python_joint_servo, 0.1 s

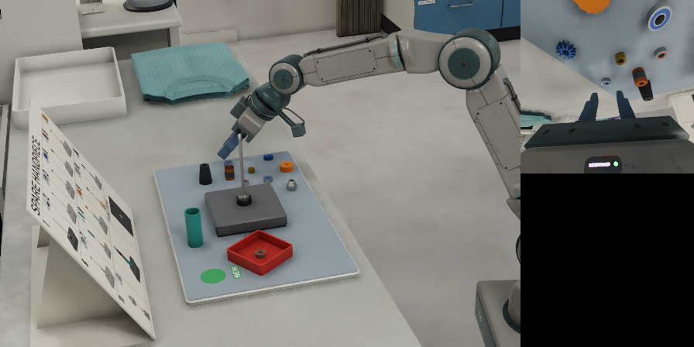R joints 41 25 20 83 -1 34 -11, 676 -276 53, 62 -15 -77, 24 97 0, 33. Torso joints 232. Base. Camera 529 1363 852, 4 -88 -47, -100 -2 -5
arm.servo_j([0.722, 0.443, 0.357, 1.452, -0.024, 0.589, -0.196])
arm.gripper.move(0.033)
torso.move(0.232)
base.move(0.000, 0.000, 0.000)

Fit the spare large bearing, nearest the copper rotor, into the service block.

arm.servo_j([0.720, 0.459, 0.353, 1.482, -0.026, 0.542, -0.199])
